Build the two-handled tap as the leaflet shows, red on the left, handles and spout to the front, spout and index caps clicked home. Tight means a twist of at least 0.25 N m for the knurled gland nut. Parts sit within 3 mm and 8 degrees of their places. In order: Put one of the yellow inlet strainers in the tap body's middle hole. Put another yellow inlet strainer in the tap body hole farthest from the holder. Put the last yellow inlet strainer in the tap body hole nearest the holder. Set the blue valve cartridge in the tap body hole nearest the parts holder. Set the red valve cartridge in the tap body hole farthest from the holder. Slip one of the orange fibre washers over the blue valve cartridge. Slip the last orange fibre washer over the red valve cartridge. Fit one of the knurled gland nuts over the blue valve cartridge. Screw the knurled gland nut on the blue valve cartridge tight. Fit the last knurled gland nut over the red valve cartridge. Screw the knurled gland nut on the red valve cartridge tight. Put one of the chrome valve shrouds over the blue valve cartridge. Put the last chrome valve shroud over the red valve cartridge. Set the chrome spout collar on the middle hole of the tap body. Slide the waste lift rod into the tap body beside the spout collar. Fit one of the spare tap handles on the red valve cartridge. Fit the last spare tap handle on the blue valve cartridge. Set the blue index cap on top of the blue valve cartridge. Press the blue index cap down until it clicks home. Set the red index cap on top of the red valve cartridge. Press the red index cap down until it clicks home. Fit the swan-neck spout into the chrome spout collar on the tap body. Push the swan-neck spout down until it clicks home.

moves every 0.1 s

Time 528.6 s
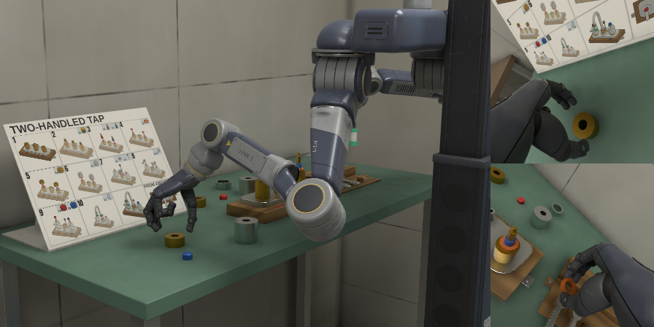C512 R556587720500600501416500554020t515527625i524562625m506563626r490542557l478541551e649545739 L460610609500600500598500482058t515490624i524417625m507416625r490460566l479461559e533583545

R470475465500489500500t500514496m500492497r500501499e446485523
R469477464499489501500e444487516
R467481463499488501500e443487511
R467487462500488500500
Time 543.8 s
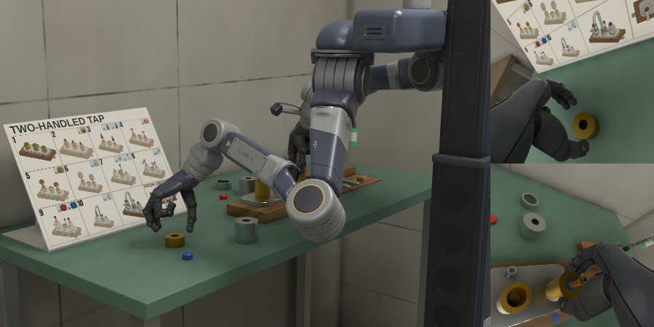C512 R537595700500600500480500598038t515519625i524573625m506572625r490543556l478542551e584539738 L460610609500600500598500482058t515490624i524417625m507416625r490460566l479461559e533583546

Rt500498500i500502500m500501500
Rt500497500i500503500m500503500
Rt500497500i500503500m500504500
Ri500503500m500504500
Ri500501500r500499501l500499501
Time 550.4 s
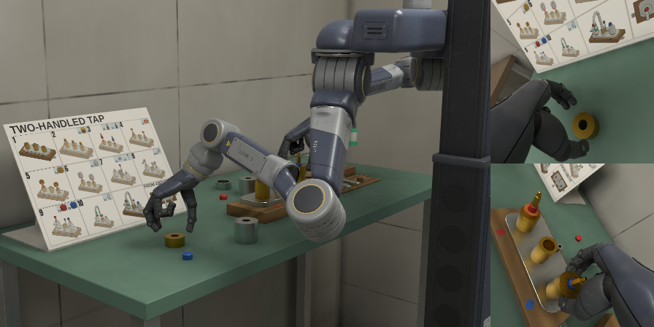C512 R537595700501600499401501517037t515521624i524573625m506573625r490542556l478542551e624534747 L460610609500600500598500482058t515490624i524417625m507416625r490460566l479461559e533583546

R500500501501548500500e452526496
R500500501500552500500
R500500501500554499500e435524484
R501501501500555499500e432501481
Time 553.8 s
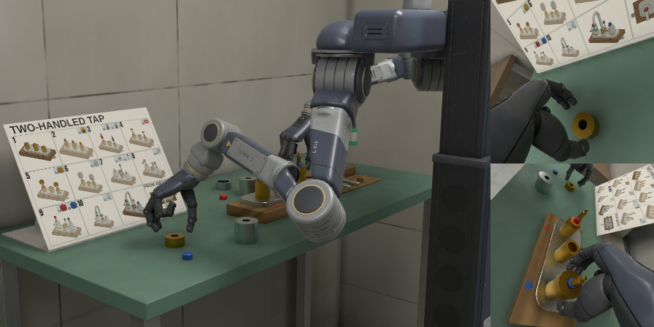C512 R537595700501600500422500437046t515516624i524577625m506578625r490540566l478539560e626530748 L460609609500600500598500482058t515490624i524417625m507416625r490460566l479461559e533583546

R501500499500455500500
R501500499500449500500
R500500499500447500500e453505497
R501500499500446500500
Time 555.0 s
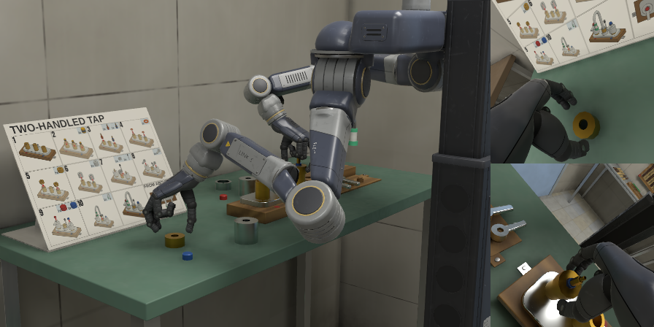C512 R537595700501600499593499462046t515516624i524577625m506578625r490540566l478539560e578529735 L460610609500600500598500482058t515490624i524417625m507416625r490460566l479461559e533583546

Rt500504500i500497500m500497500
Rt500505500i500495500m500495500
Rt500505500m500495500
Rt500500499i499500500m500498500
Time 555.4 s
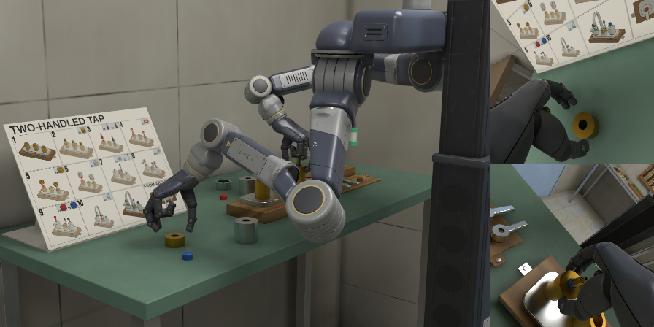C512 R537595700501600500592499462041t515518625i524574625m506575626r490540566l478539560e578529735 L460610609500600500598500482058t515490624i524417625m507416625r490460566l479461559e533583546

Rt501509498i499496499m500496498r500500499l501500499
Rt501521495i498490498m500491497r500500497l501500497
Rt502529493i499485497m499487496
Rr500500497e500506500
Ri498485497m500486496r500500497l501501497e503517501 Le499497499
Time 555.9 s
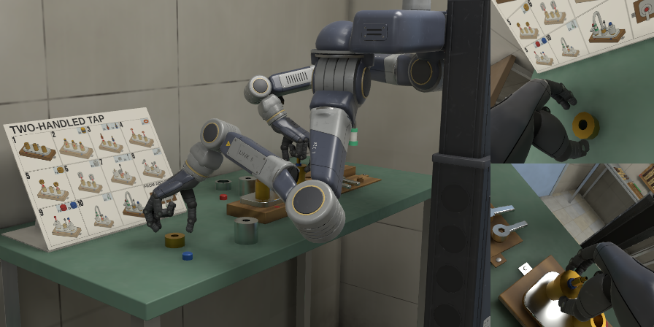C512 R537595700501600500592499462037t515521624i524573625m506574625r490540563l479539557e578530735 L460610609500600500598500482058t515490624i524417625m507416625r490460566l479461559e533583546

Rt503527492m500486496e503524500
Rr500500497e502526498
R502500500500512500500t503528492r500500497l500500498e508514503
R501500500500534500500e521492513
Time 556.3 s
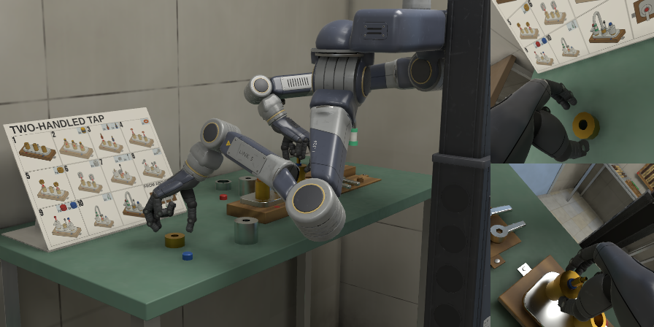C512 R537595700501600499589499455037t515521624i524573625m506573625r491540559l479540554e580539736 L460610609500600500598500482058t515490624i524417625m507416625r490460566l479461559e533582545

R501500500501549500500e532492518
R502500500500554500500t502528492r499501498l500501498e540503518
R502500500500554500500
R501500500500554500500
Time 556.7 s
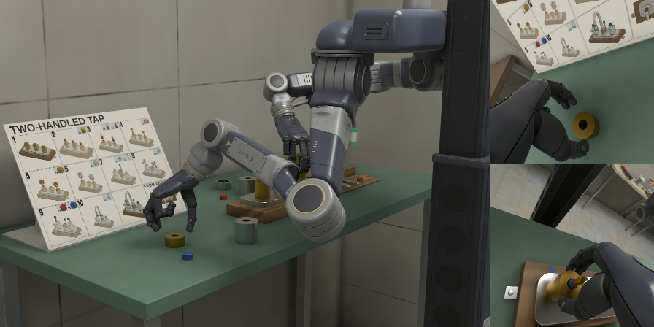C512 R537595700501600500531500405037t515521624i524573625m506573625r490541557l479540552e597538744 L460609609500600500598500482058t515490624i524417625m507416625r490460566l479461559e533583545

R501500499500553500500
R501500500500553500500r500502499l500501499
R500500500500552500500e546497503
R500500500501550500500
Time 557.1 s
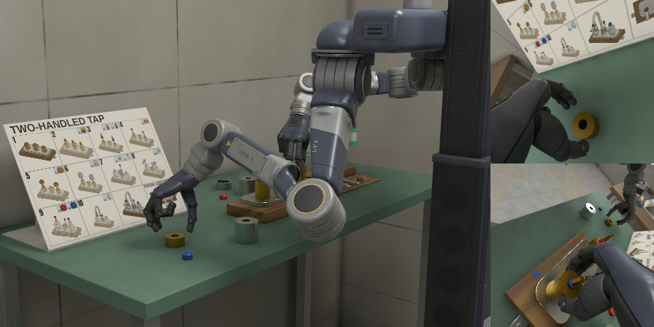C512 R537595700501600500453500412037t515521624i524573625m506573625r490542556l478541551e619541747 L460609609500600500598500482058t515490624i524417625m507416625r490460566l479461559e533583545

R500500500501546500500
R500500500500539501500e519479501
R500500501500534500500e508472502
R500500500500532500500
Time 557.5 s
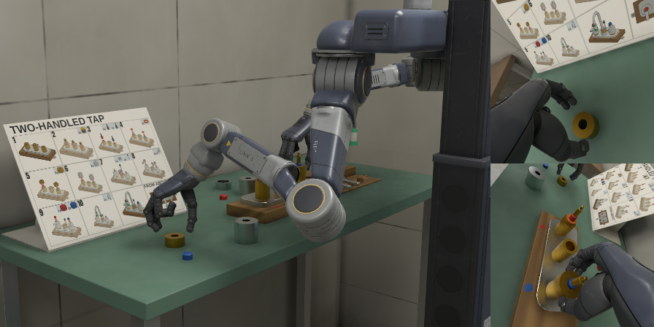C512 R537595700501600500411500455037t515521624i524573625m506573625r490543556l478542551e628531747 L460610609500600500598500482058t515490624i524417625m507416625r490460566l479461559e533583545

R501500500500532500500
R501500500500533500500
R500500500500534500500
R500500500500539500500e476523500
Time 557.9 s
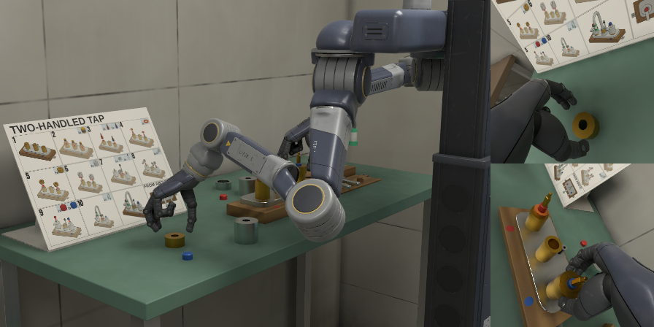C512 R537595700500600499400500503037t515521624i524573625m506573625r490543556l478542551e626534747 L460610609500600500598500482058t515490624i524417625m507416625r490460566l479461559e533583545

R500500500500546499500
R500500501501551499500
R500500501501554500500e436527486
R501500501501555500500e433512482
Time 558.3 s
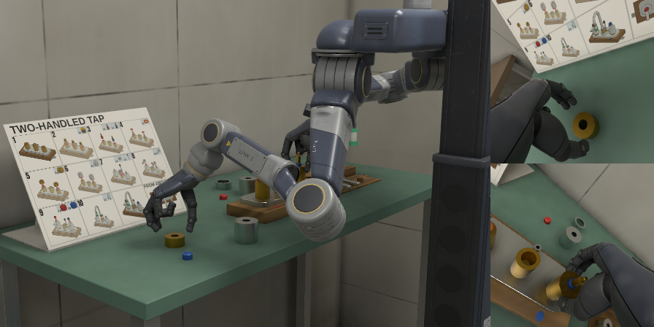C512 R537595700500600499429501570037t515520624i524573625m506573625r490543556l478542551e604546744 L460610609500600500598500482058t515490624i524417625m507416625r490460566l479461559e533583545

R501501500500554499500e436491481
R501500500501542499500e453482486
R501499500501520499500
hold
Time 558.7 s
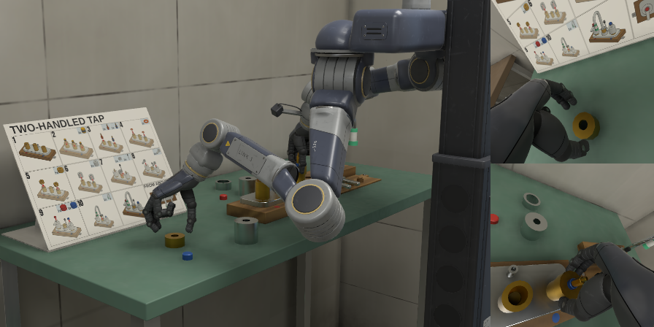C512 R537595700500600500480500598037t514520624i524573625m506573625r490543556l478542551e585543738 L460610609500600500598500482058t515490624i524417625m507416625r490460566l479461559e533583546

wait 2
Rt501515497i499493499m500493498
Rt499500500i500499500m500499500
Rt500498500i500501500m500501500
Rt500498500i500503500m500503500
Rt500497500i500504500m500504500
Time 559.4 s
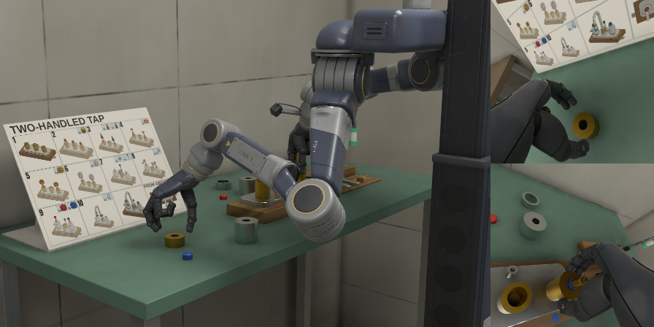C512 R537595700501600500480500598043t515517624i524575626m506575625r490543556l478542551e584542738 L460610609500600500598500482058t515490624i524417625m507416625r490460566l479461559e533583545

hold
Ri500501500m500501500
Rr500500503l500499504
R501500500500488501500r500499504l500499503e507479508
R501500501499466501500t501501500r500498507l501498506e525463516
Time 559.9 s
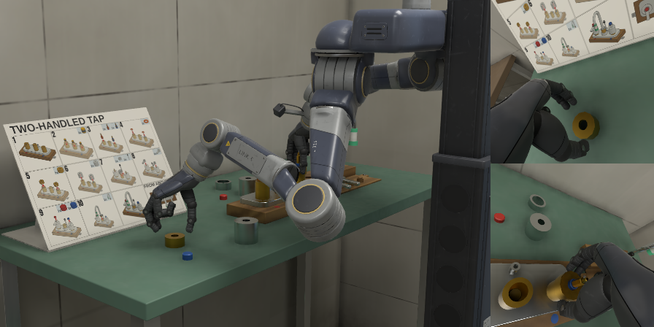C512 R536595700500600500465500594046t514515625i524577626m506577625r490542559l478541554e585539739 L460610609500600500598500482058t515490624i524417625m507416625r490460566l479461559e533583545

R502499501500458500500r500499504l500499503
R503499500500464500500r500500504
R502500500500466500500r500500502l500500502
R500500500499460500500r500500502
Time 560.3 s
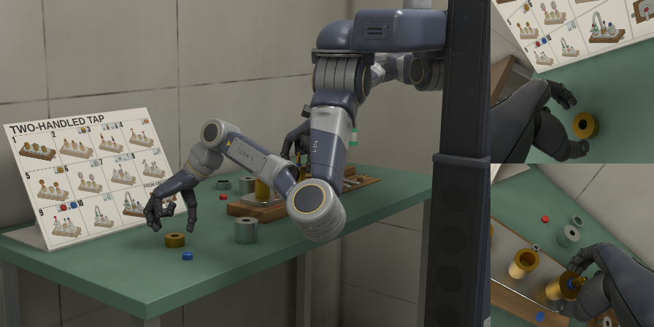C512 R537596700501600500424501565046t515516625i524577626m506577625r490541563l478540557e602529746 L460609609500600500598500482058t515490624i524417625m507416625r490460566l479461559e533583545

R500499500499454501500r500500502
R502499499499453501500r500500502l501500502e546469502
R503500499499456500500
R501499500499463501500r500499501
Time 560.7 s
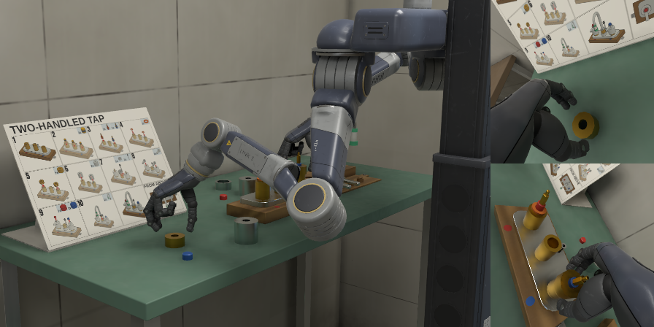C512 R538596700502600500400502494046t515516625i524577626m506577625r490541566l479539559e620516747 L460609609500600500598500482058t515490624i524417625m507416625r490460566l479461559e533582545

R499498501499476502500e505478495
R499498501500490501500m501500500
hold
R501500500
hold
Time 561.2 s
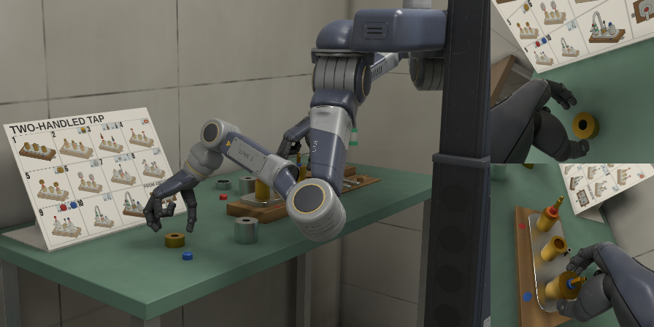C512 R537595700500600500402500479046t515516625i524577626m507577625r490540566l479539559e621510746 L460610609500600500598500482058t515490624i524417625m507416625r490460566l479461559e533583546

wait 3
R501500499
hold
hold
R501500500500493500500e502502500
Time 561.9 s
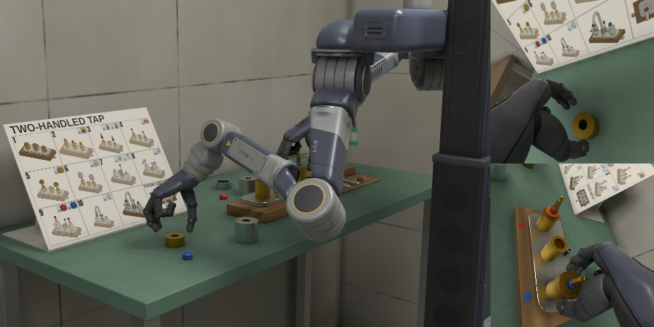C512 R537595700500600500402500480046t515516625i524577626m507577625r490540566l479539559e621511746 L460610609500600500598500482058t515490624i524417625m507416625r490460566l479461559e533583546

R501500500500485500500e504504501
R501500500500480500500
R501500499500477500500e509527505
R500499499500476501500e510548505
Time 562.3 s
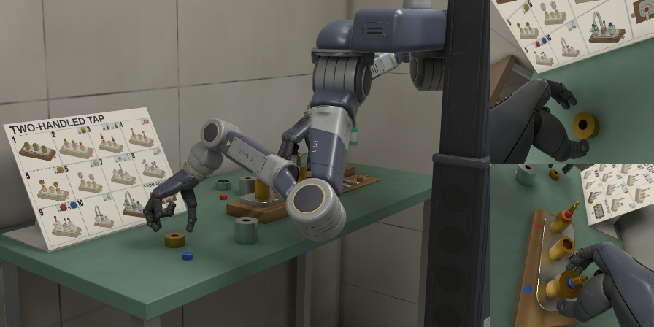C512 R537596700501600500412501453046t515516625i524577626m507577625r490540566l479539559e623516747 L460610609500600500598500482058t515490624i524417625m507416625r490460566l479461559e533583546

R501499500500472501500e505558502
R501500500500462500500e490556499
R501500500500452500500
R501500499500447500500
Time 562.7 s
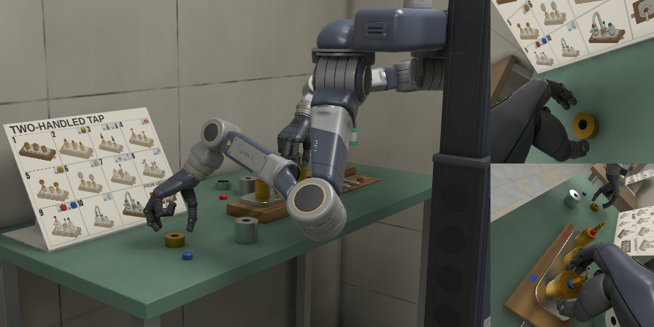C512 R537596700500600500450500413046t515516625i524577626m507577625r490540566l479539559e620538747 L460609609500600500598500482058t515490624i524417625m507416625r490460566l479461559e533582546

R501500499500446500500e450504496
R501499499500446500500
R501499500501446501500e446488490
R501500500501446501500e447485486
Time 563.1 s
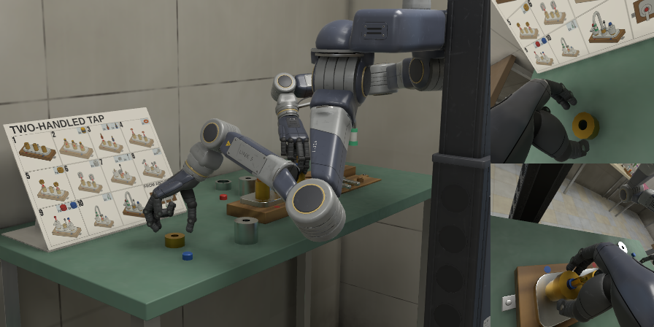C512 R537596700500600499530499405046t515516625i524577626m507577625r490540566l479539559e598538744 L460610609500600500598500482058t515490624i524417625m507416625r490460566l479461559e533583545

R501499500501446500500e452486483
R501500500501447500500e456485481
R501500500500452500500e462476481
R501499500500471500500e478478488
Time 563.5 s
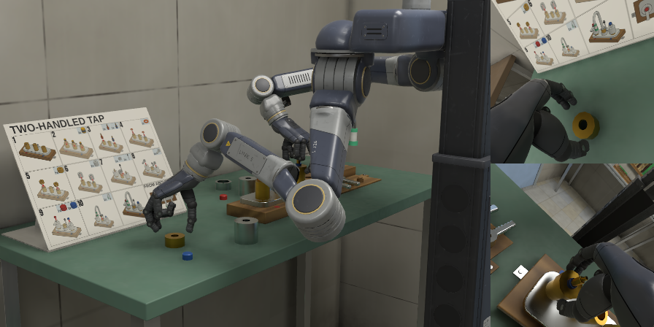C512 R537596700500600499589499455046t515516625i524577626m507577625r490540566l479539559e579530736 L460610609500600500598500482058t515490624i524417625m507416625r490460566l479461559e533583545

hold
hold
Rt500505500i500495500m500495500
hold
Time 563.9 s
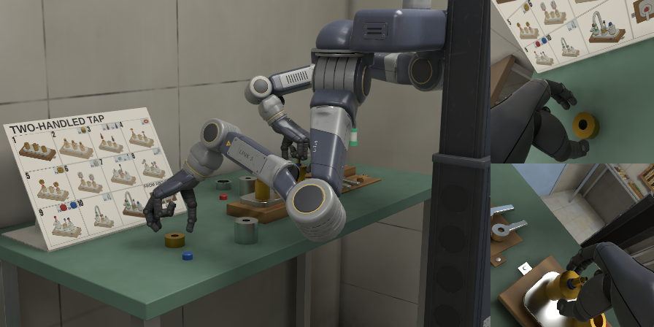C512 R537595700500600500592500462044t515517625i524576626m507577625r490540566l479539559e578528735 L460610609500600500598500482058t515490624i524417625m507416625r490460566l479461559e533583545

Rt500505500i500494500m500495500
Rt500505499i499497499m499497499
Rt501516496i499492498m499492497r500500497l500500498
R501500500t502527493i498487497m499487496
Rt502529492i498486497m500486496r500500497l501500497
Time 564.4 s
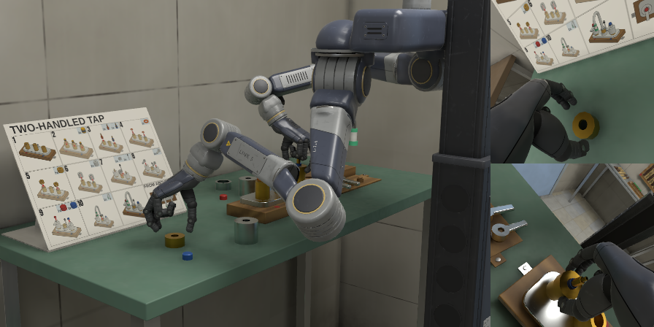C512 R537596700500600500592500462038t515520624i524573625m506574625r490540564l479539558e578528735 L460610609500600500598500482058t515490624i524417625m507416625r490460566l479461559e533583545

Ri498485497m500486496r500500497e500511500
Rr500500497l501501498e503523501
Rr500500497l500500498e503526500
Rr500500497l500500498e504525499
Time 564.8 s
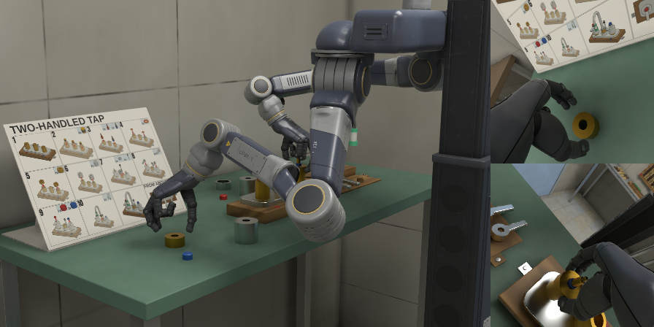C512 R537596700500600499592500462037t516520624i524573625m506573625r490540561l479540556e579535736 L460610609500600500598500482058t515490624i524417625m507416625r490460566l479461559e533583545

R501500500500516500500e508508504
R501500500500538500500r500501497l500501498e522489514
R501500500501551500500
R502500500500554500500e543506518
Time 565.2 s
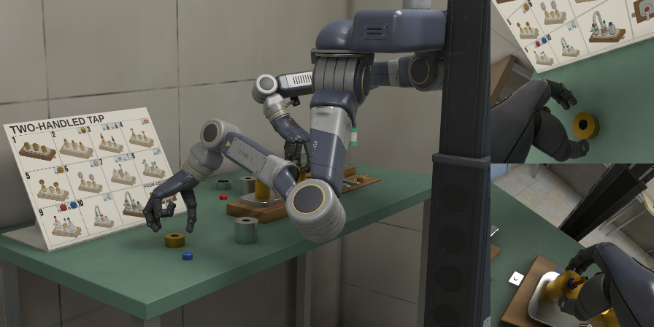C512 R537596700500600500564500423037t515521624i524573625m506573625r490541558l479541553e588536741 L460610609500600500598500482058t515490624i524417625m507416625r490460566l479461559e533583546

R501500500500554500500t502528492r499501498l500501498
R501500499500553500500
R501500500500553500500
R501500500500554500500r500502499e550503505
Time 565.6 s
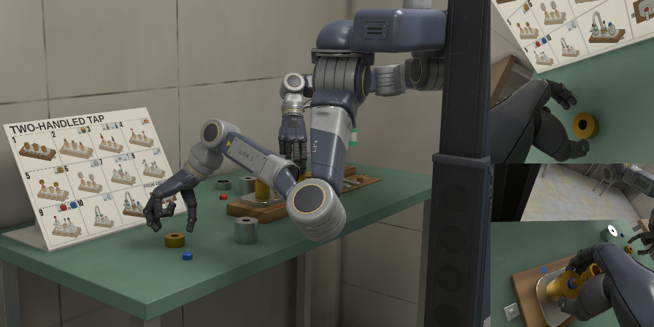C512 R537596700501600500487500401037t514520624i524573625m506573625r490541556l478542551e610541746 L460610609500600500598500482058t515490624i524417625m507416625r490460566l479461559e533583546

R501500500500553500500
R500500500501552501500e537473503
R500500500501545500500e519448503
R500500500500535500500e501442500
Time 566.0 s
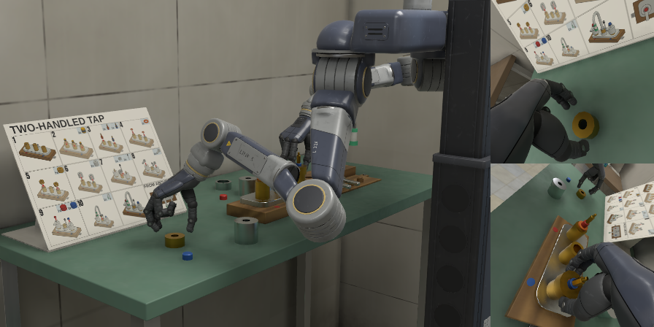C512 R537596700501600500422501437037t514521624i524573625m506573625r490543556l478542551e625529748 L460609609500600500598500482058t515490624i524417625m507416625r490460566l479461559e533583546

R500500500500529500500
R501500500500527500500e494477497
R501500500500527500500
R501500500500528500500t504529492
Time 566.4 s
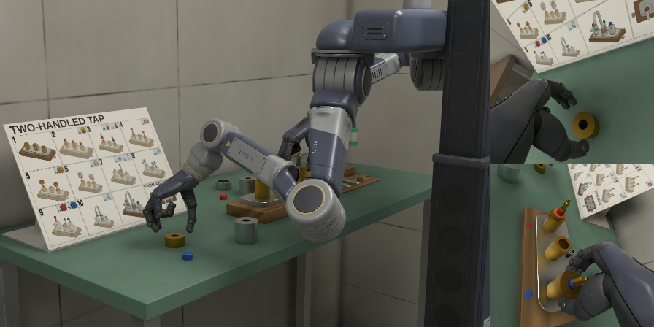C512 R537596700501600500403501475037t514521624i524573625m506573625r490543556l478542551e624517747 L460610609500600500598500482058t515490624i524417625m507416625r490460566l479461559e533583546

R501500500500529500500
R501500500500531500500
R500500500500538499500
R500500500500547499500e456531498
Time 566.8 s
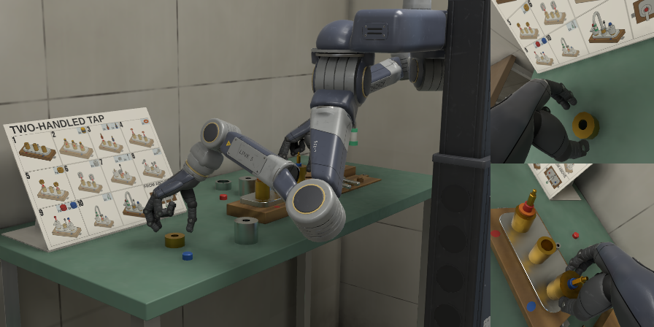C512 R537596700501600499403501524037t514521624i524573625m506573625r490543556l478542551e619529748 L460609609500600500598500482058t515490624i524417625m507416625r490460566l479461559e533583546

R500500500501552500500
R500500500501554500500e436529485
R501500500500554499500e436513480
R501500500500553498500t505529491e439491478
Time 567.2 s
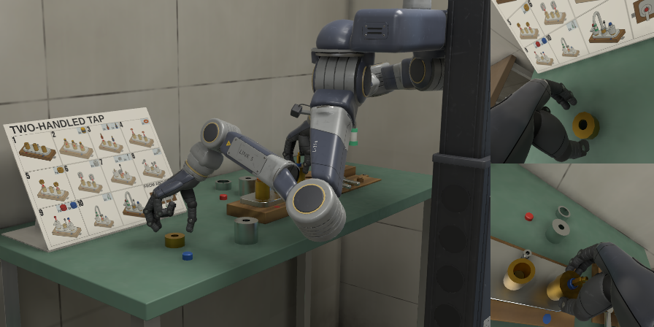C512 R537596700499600499450501587037t514520624i524573625m506573625r490543556l478542551e594540742 L460610609500600500598500482058t515490624i524417625m507416625r490460566l479461559e533583546

R501500500501536499500e460487484
R501500500501514499500
hold
hold
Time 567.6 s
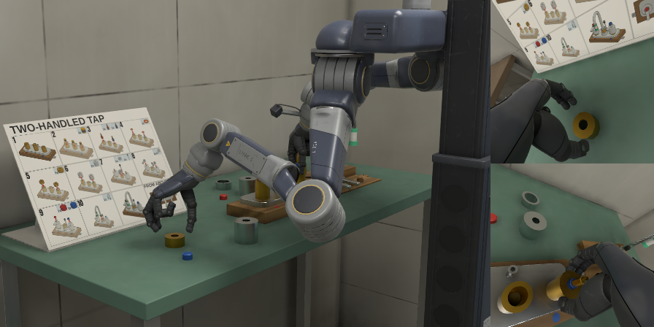C512 R537596700500600500480500598037t515520624i524573625m506573625r490543556l478542551e583536738 L460610609500600500598500482058t515490624i524417625m507416625r490460566l479461559e533583546

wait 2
Rt502518496i499491498m500492498
Rt500503500i500498500m500498500
Rt500499500i500501500m500501500
Rt500498500i500503500m500503500
Rt500497500i500504500m500504500
Ri500504500m500504500
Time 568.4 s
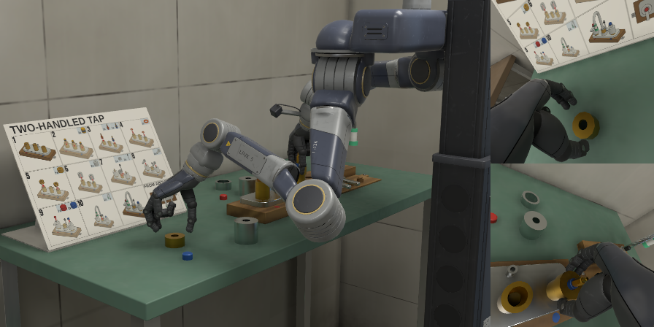C512 R537596700501600500480501598043t515517624i524576626m506576625r490543556l478542551e583536738 L460610609500600500598500482058t515490624i524417625m507416625r490460566l479461559e533583546

Ri500502500m500501500
Rr500499502l500499501
Rr500498506l501498505
Rr500499505l500499504e502508500
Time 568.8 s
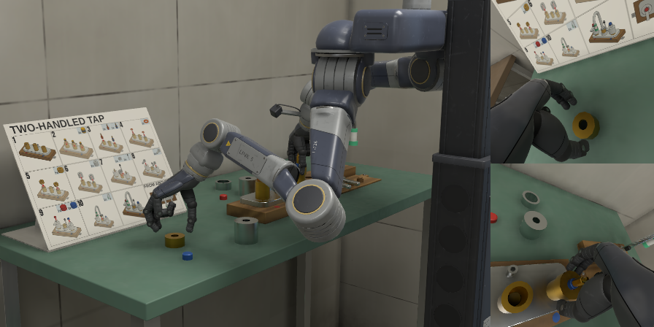C512 R537596700501600500480500598046t515515625i524578626m506577625r490541559l478540554e583536738 L460610609500600500598500482058t515490624i524417625m507416625r490460566l479461559e533583546

Rt500501500r500499503l500499503e504518499
R501499500500498501500r500498504l500500502e506516500
R501499500500480501500e517493510
R501500500500458500500
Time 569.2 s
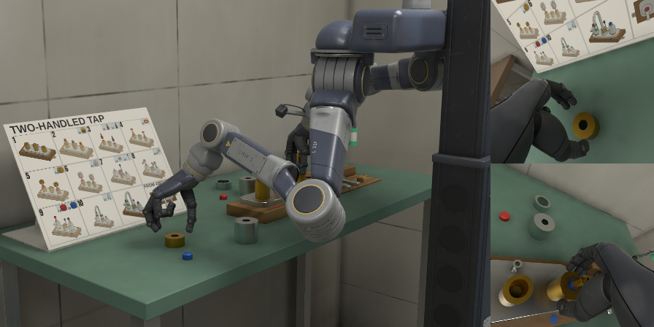C512 R536596700500600500459501591046t515516625i524578626m506577625r490539564l478540556e587540740 L460610609500600500598500482058t515490624i524417625m507416625r490460566l479461559e533583546

R502500500500448500500r500500502l500500502e551472522
R503499500500447501500e560469519
R502499500499447501500r500501501
R502500499499448500500r500501501l501500501e555469505
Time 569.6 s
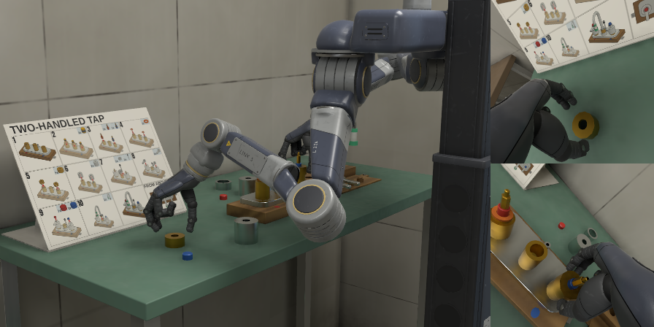C512 R537596700501600500406501533046t515516625i524578626m506577625r490540565l478540558e611527747 L460609609500600500598500482058t515490624i524417625m507416625r490460566l479461559e533583546

R501499500499457500500
R501499500499468501500
R500499500499473501500l500499501
R501499500499475501500e502476495
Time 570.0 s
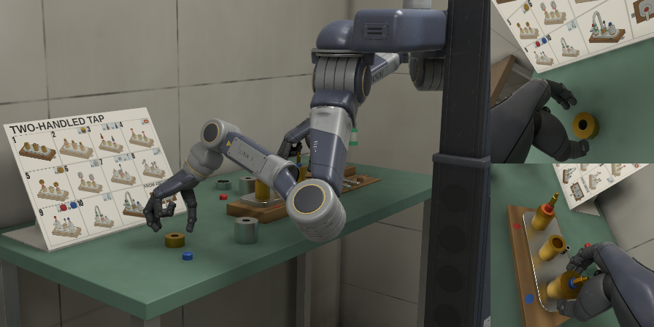C512 R537596700501600500401501484046t515516625i524578626m506577625r490540566l479539559e621514747 L460610609500600500598500482058t515490624i524417625m507416625r490460566l479461559e533583546

R500499501500476501500e503493498
R500499501500476501500e508515502
R501499500500476500500e512535505
R501500499500476500500e508545504
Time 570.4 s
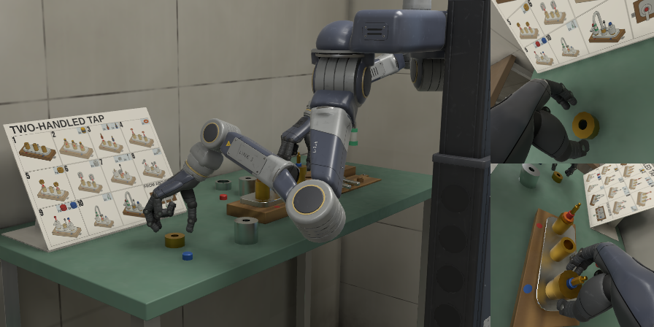C512 R537596700501600500413501450046t515516625i524578626m506577625r490540566l478539560e624519747 L460610609500600500598500482058t515490624i524417625m507416625r490460566l479461559e533583546

R501500499500473500500e503548502
R501499499500464500500e492551499
R502500499500455500500
R501501499500449501500
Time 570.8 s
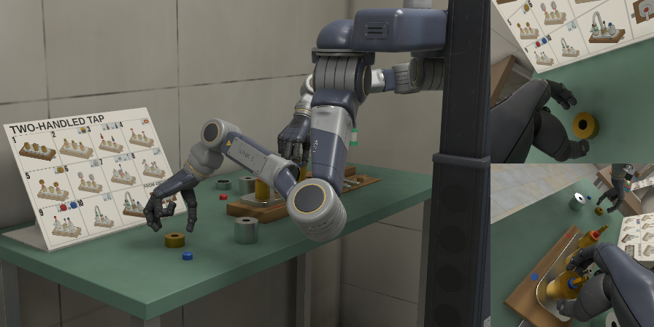C512 R537596700501600500447500415046t515516625i524578626m506577625r490540566l478539560e621539747 L460609609500600500598500482058t515490624i524417625m507416625r490460566l479461559e533583546

R500500500500446501500e453505497
R501499499500446500500
R501499499501446500500e445493490
R501500500501446500500e447485487
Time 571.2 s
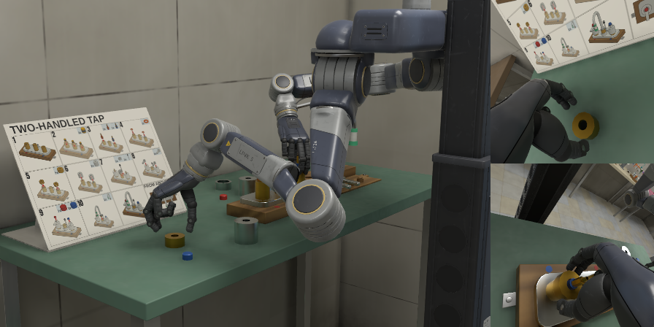C512 R537596700500600499536499407046t515516625i524578626m506577625r490540566l478539560e599539744 L460610609500600500598500482058t515490624i524417625m507416625r490460566l479461559e533583546

R501500500501446500500e451483484
R501499500500446500500e454482481
R501499500500449500500e462475481
R501499500500467500500e476478487
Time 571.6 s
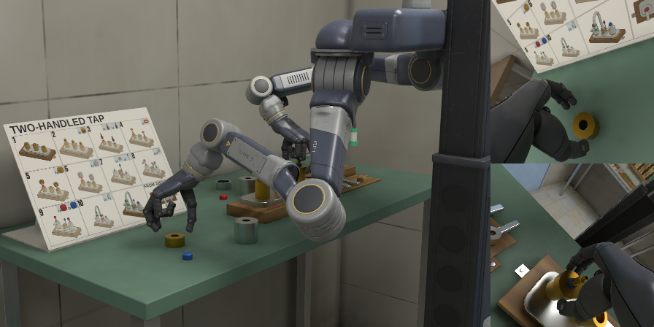C512 R537596700501600499591499458046t515516625i524578626m506577625r490540566l478539560e580530737 L460609609500600500598500482058t515490624i524417625m507416625r490460566l479461559e533583546

hold
hold
Rt500504500i500496500m500496500
Rt500505500i500495500m500495500
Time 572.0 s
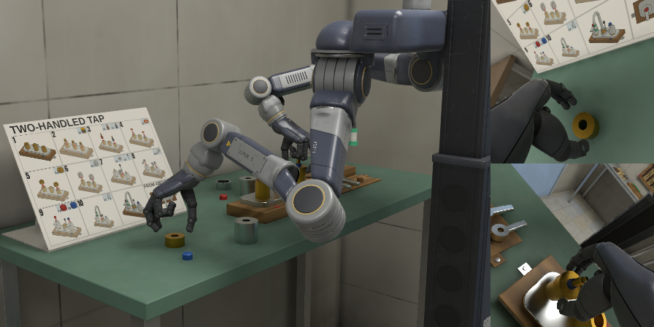C512 R537596700501600499592499462043t515518625i524576626m506575625r490540566l478539560e578528735 L460610609500600500598500482058t515490624i524417625m507416625r490460566l479461559e533583546

Rt500505500i500495500m500495500
Rt500501500i499499500m500499500
Rt500511498i499495499m500495498r500500499l500500499
R501500500t501522495i498490498m500490497r500500497l501500497
Rt502530491i498485496m500486495
Rr500500497l501501497e500510500
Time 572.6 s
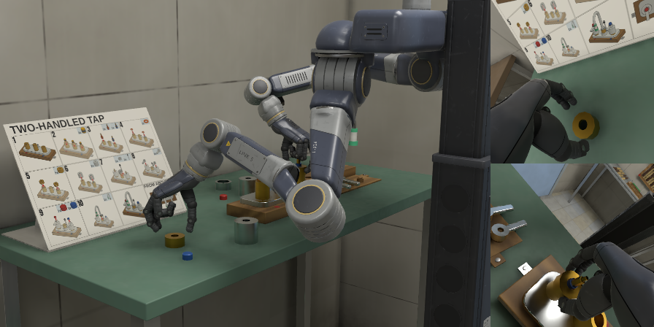C512 R537596700501600499592499461038t515520624i524574625m506573625r490540564l479539558e577528735 L460610609500600500598500482058t515490624i524417625m507416625r490460566l479461559e533583546

Rt503529491i499484496m499485495r500500497l501501497e503520501
R502499500500500501500e505526501
Rr500500497l500500498e503525499
R502500500500512500500r500500497l500500498e507511503
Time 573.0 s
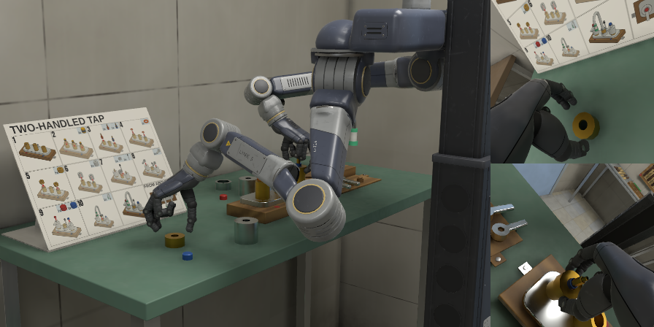C512 R537596700500600499592500462037t515521624i525573625m505573625r490540561l479540554e579538736 L460610609500600500598500482058t515490624i524417625m507416625r490460566l479461559e533583546

R501500500501533500500e519492512
R501500500501548500500e530493517
R502500500500552500500r500501498l500501499
R502500500500553500500
